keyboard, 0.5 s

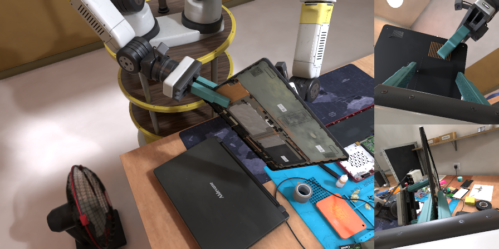R 54 469 467, 85 20 -48, -49 0 -87, 8. L 104 501 461, -75 -33 -58, -59 74 33, 92. Camera 781, -6 76 64, 100 8 0

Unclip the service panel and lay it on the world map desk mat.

R> x7 L> x34
